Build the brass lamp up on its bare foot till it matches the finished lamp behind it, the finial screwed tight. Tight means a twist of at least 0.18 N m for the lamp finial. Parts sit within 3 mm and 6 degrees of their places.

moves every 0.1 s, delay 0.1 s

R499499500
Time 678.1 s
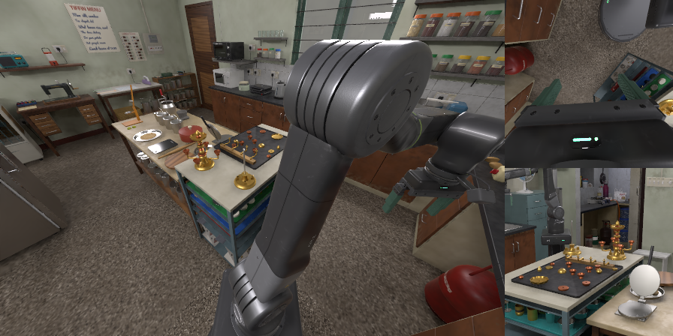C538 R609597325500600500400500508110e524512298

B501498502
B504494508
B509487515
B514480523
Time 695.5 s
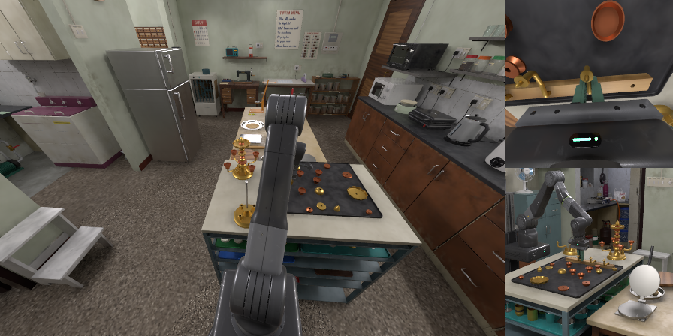C538 R546662420488599501492500400008e522540359

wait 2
R500483499
R500465499
R497453496500498500500
R491453492499495500500
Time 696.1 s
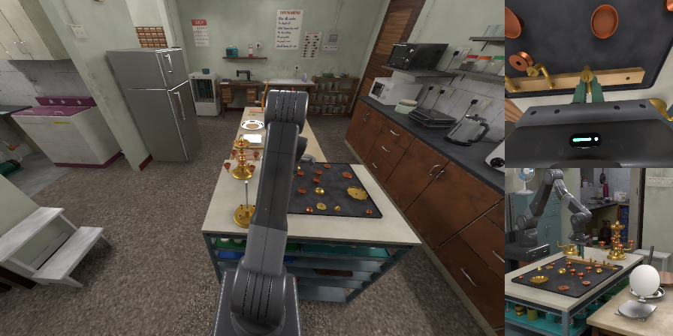C538 R546653420488599501493500400008e521537356

R479465482500488500500
R468482472500482500500
R461496466500478500500
R460504465500477500500
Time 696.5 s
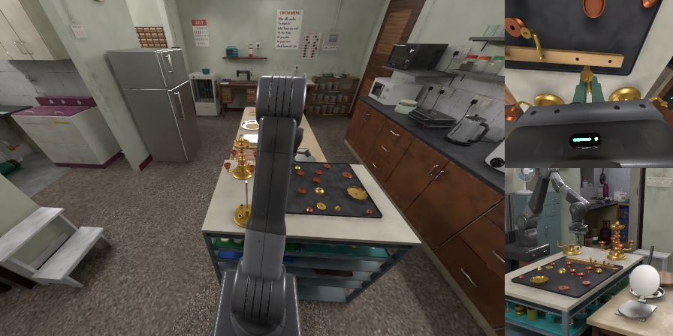C538 R536641411488599499513500401008e515528344

R460507464499477500500
R460506464499477500500
R461506465500478500500
R463506467500479500500
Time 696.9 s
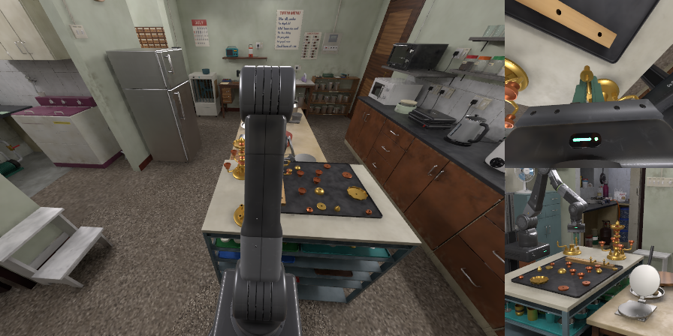C538 R518644396490599494547500412008e507522336

R471504474500483501500
R481502482500489501500
R491501490500494500500
R497500496500498500500
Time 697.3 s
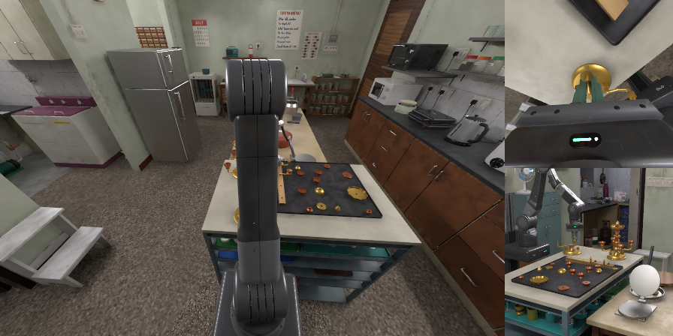C538 R507646386491599492565500424008e501519330

hold
hold
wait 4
R501499500
hold
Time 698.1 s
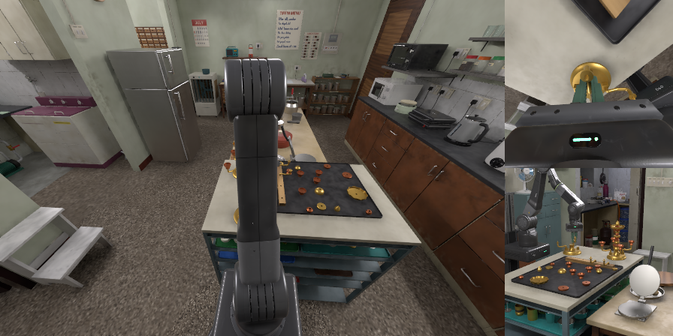C538 R507646386491599492566500425008e501519329

R500500499
hold
hold
hold
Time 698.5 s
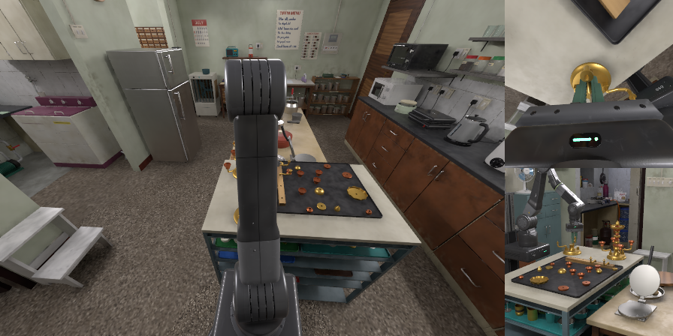C538 R507646386491599492566500425008e501519329

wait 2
R500506498
R499513498
R499514498
R500512499
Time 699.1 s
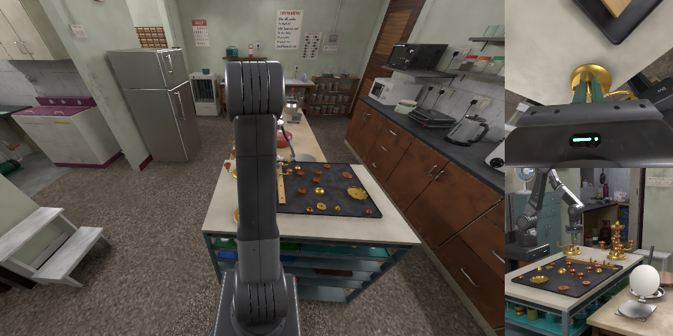C538 R507650386491599492566500425008e501520332

R500510499
R500510499
R500513498
R500514499
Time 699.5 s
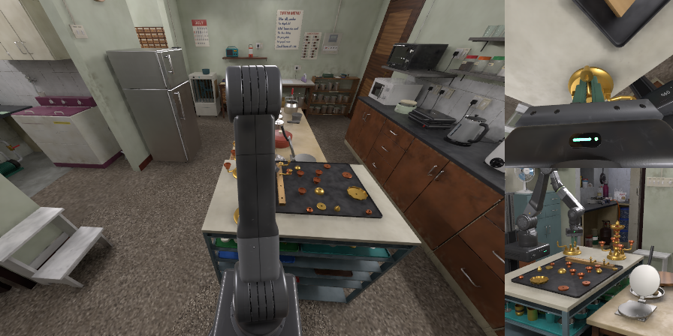C538 R507655386491599492566500425008e500522336

R500509499
hold
hold
R500500499500500500519
hold
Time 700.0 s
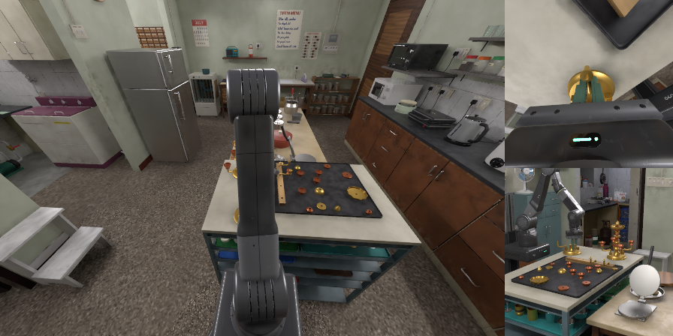C538 R507658386491599492566500425008e500523339

hold
hold
hold
hold
R500497499
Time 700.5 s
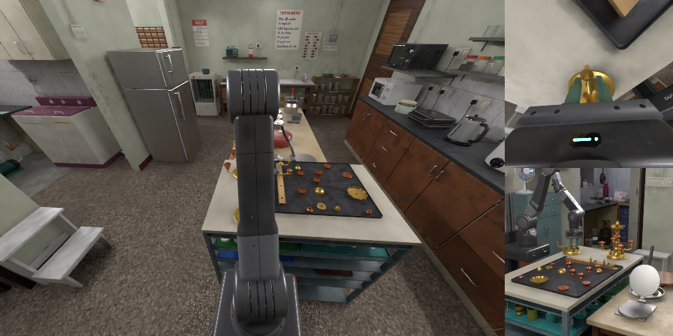C538 R507658386491599492566500425027e500524339

R501483500
R504467504
R512461512500504500500
R519464523500509500500
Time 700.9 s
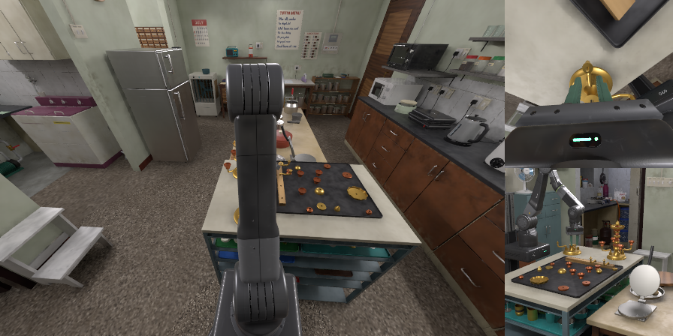C538 R508649387491599492565500424027e501521334

R525476534500513500500
R528488540500516500500
R530496543500517500500
R531498543500517500500
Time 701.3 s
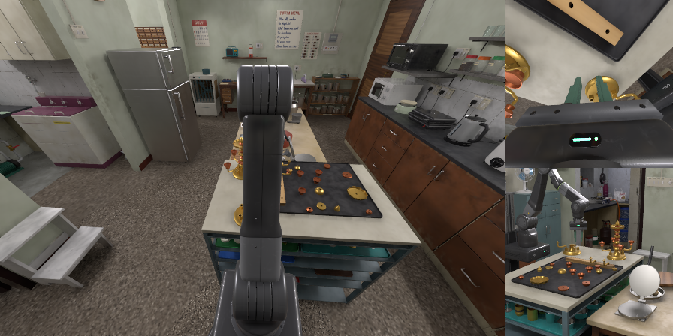C538 R519640403489599494548500412027e506522335

R531502542500517500500
R530505542500518500500
R530509542500518499500
R530511541501517499500
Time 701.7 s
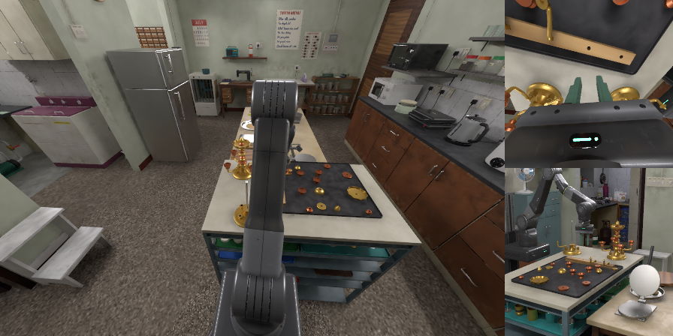C538 R533641421488599497523499403027e512530349

R529514540501517500500
R527514538501516500500
R521511530501513500500
R514507520501509500500
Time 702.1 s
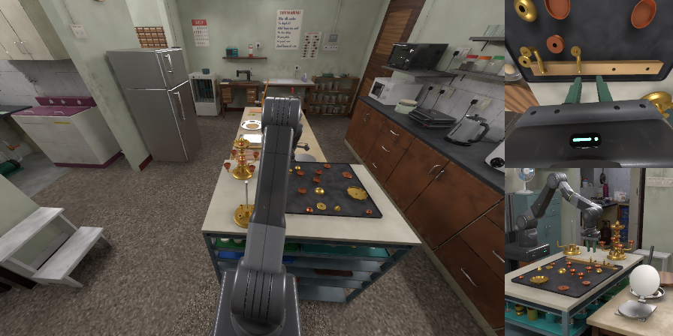C538 R545647438488599500499500400027e519543362

R507503509
R502501502500501499500
hold
hold
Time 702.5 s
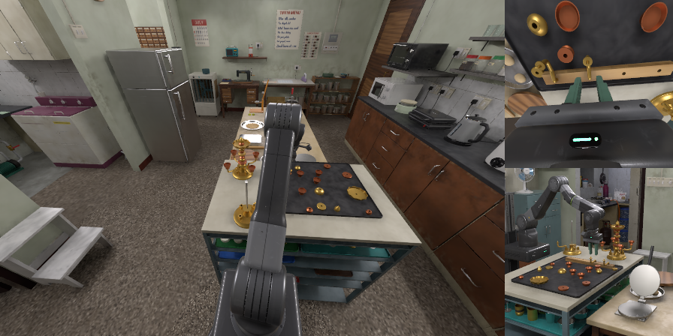C538 R548649442488599500493500400027e522548366

R499499499
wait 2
R499498499
hold
R499499499
hold
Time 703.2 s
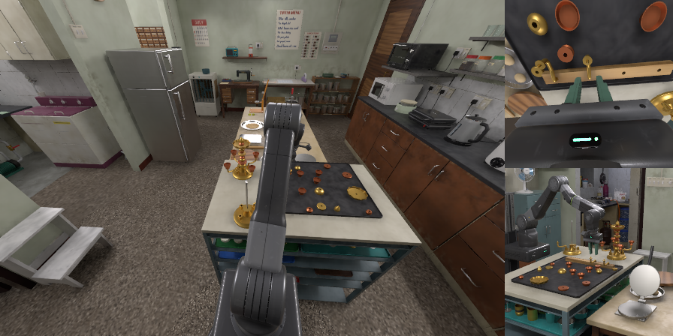C538 R548649442488599501493500400027e522548366

hold
R499511499
R499522499
R499526499
R500523499
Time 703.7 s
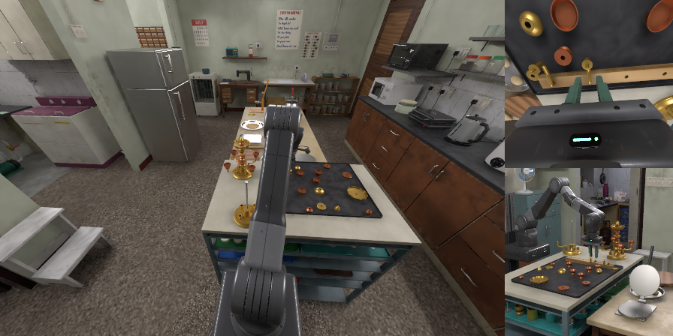C538 R548655442488599500493500400027e522550368

R500517499
R500512499
R499506499
hold
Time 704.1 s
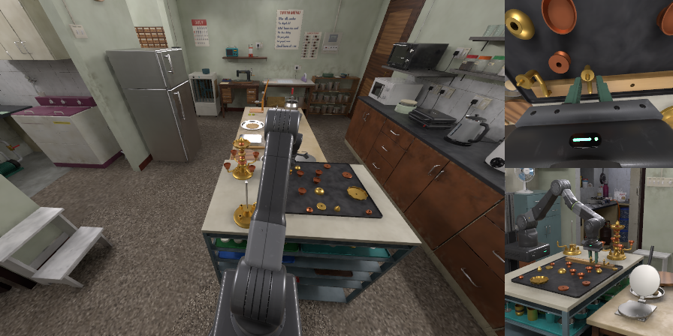C538 R548662442488599500493500400027e523553371

hold
R500499499500500500472
hold
hold
hold
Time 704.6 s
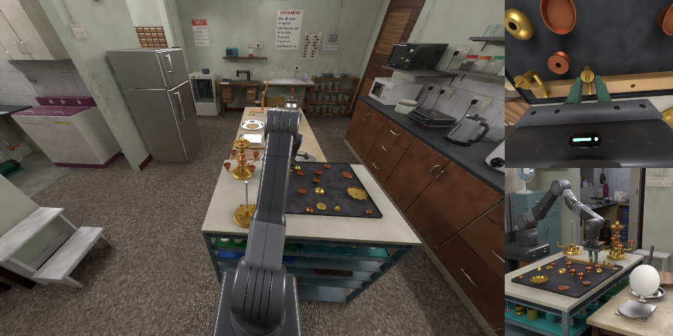C538 R548662442488599500493500400013e523553371

hold
hold
R499482499
R499464498501501500500
R498452495501502500500
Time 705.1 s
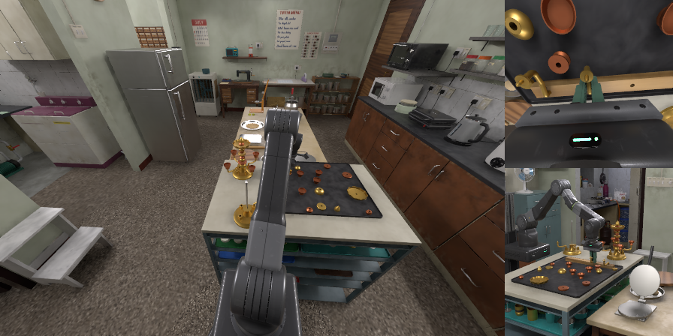C538 R548660442488599500493499400008e522552370

R495452489500505500500
R489462476500513500500
R483475463500521500500
R480487455500525500500
